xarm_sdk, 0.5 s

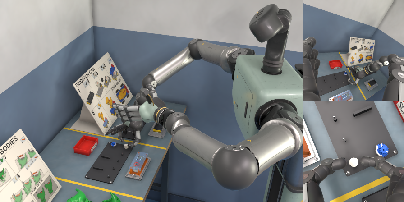R 554 -322 35, 38 39 -84, 76 -65 5, 23, tips 0 -21 129, 23 102 129, 0 20 131, -23 103 129. L 515 -35 445, 57 -82 -7, -76 -56 33, 126, tips 0 76 145, 23 -74 147, 0 -74 147, -23 -74 147. Camera 527 1134 1118, -5 -86 -50, -100 5 2
right.set_servo_cartesian([553.8, -322.0, 35.1, 176.7, -32.8, 51.3])
right.set_gripper_position(157)
right.move_thumb(0.0, -21.3, 128.7)
right.move_index(23.0, 102.3, 129.0)
right.move_middle(0.0, 19.7, 130.7)
right.move_ring(-23.0, 102.8, 128.8)
left.set_servo_cartesian([514.7, -35.3, 444.8, 102.3, -70.3, 23.3])
left.set_gripper_position(850)
left.move_thumb(0.0, 75.7, 144.9)
left.move_index(23.0, -74.1, 146.5)
left.move_middle(0.0, -74.1, 146.5)
left.move_ring(-23.0, -74.1, 146.5)

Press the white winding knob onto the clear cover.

right.set_servo_cartesian([553.4, -323.3, 18.0, 176.9, -32.8, 51.2])
right.set_gripper_position(141)
right.move_thumb(0.0, -19.3, 128.7)
right.move_index(23.0, 102.6, 129.2)
right.move_middle(0.0, 17.7, 130.7)
right.move_ring(-23.0, 103.3, 129.2)
left.set_servo_cartesian([514.8, -35.5, 444.7, 102.1, -70.3, 23.4])
